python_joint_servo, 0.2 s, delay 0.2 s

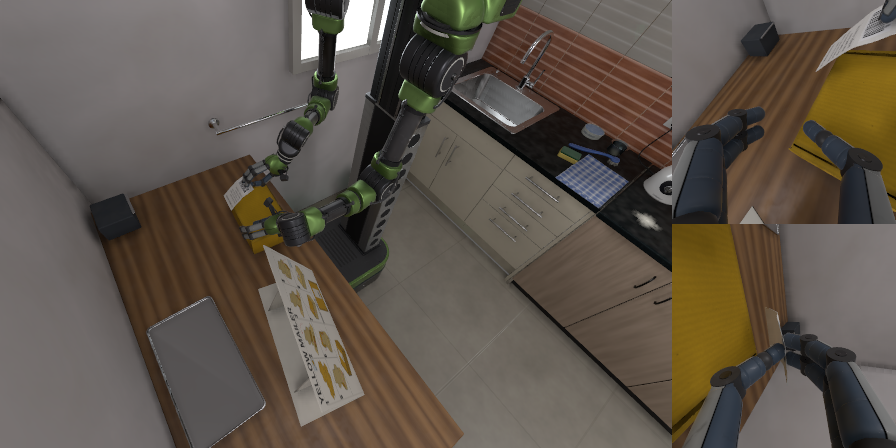R joints -38 -15 120 -20 -82 40, 489 -57 1011, 94 -5 -34, 34 -2 94, 0, tips 0 -7 144, 12 7 146, -12 7 146. L joints 7 6 97 49 -111 3, 561 102 992, 54 -63 -56, -84 -37 -39, 42, tips 0 30 146, 12 -29 147, -12 -29 147. Torso joints 732. Base. Camera 738 666 1834, -41 -42 -81, -81 58 11
right.servo_j([-0.666, -0.254, 2.090, -0.343, -1.437, 0.698])
right.gripper.move(0.000)
right.move_thumb(0.000, -0.007, 0.144)
right.move_index(0.012, 0.007, 0.146)
right.move_middle(-0.012, 0.007, 0.146)
left.servo_j([0.114, 0.110, 1.685, 0.852, -1.931, 0.053])
left.gripper.move(0.042)
left.move_thumb(0.000, 0.030, 0.146)
left.move_index(0.012, -0.029, 0.147)
left.move_middle(-0.012, -0.029, 0.147)
torso.move(0.732)
base.move(0.000, 0.000, 0.000)

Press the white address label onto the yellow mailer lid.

right.servo_j([-0.840, -0.227, 2.049, -0.408, -1.483, 0.866])
right.gripper.move(0.001)
right.move_thumb(0.000, -0.001, 0.141)
right.move_index(0.012, 0.002, 0.144)
right.move_middle(-0.012, 0.002, 0.144)
left.servo_j([0.114, 0.109, 1.686, 0.852, -1.931, 0.053])
left.move_middle(-0.012, -0.028, 0.147)
